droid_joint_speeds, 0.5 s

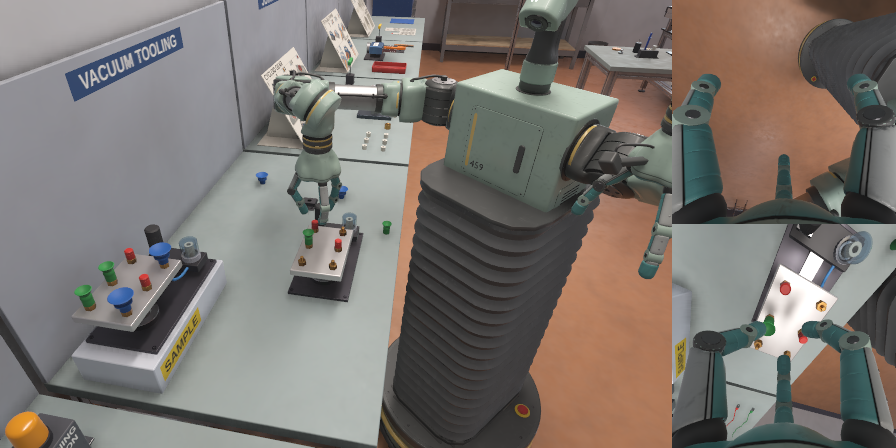R joints 91 44 -76 116 -129 130 79, 437 -199 179, 0 0 -100, -61 80 0, 47, tips 0 -32 146, 27 16 146, -27 16 146. L joints 134 69 -85 127 -110 152 -85, 267 326 346, 0 0 -100, 0 -100 0, 142, tips 0 82 147, 71 -41 147, -71 -41 147. Torso joints 371. Base. Camera 904 443 700, -51 -64 -57, -78 62 1

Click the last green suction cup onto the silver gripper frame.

[0.00, 0.00, 0.00, 0.02, 0.01, 0.00, -0.01, 0.67, 0.000, 0.000, 0.000, 0.000, 0.000, 0.000, 0.000, 0.000, 0.000, 0.00, 0.00, 0.00, 0.00, 0.00, 0.00, 0.00, 0.00, 0.000, 0.000, 0.000, 0.000, 0.000, 0.000, 0.000, 0.000, 0.000, 0.000, 0.000, 0.000, 0.000]
